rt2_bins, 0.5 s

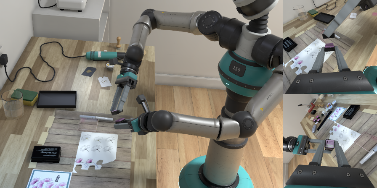R 475 -221 134, 72 41 -57, 0 -81 -58, 32. L 479 -185 85, 0 -82 -58, -100 0 0, 32. Camera 1253 624 983, -60 -57 -56, -72 69 8

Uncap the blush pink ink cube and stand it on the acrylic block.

0 129 116 134 124 129 124 254 128 128 128 128 128 128 255
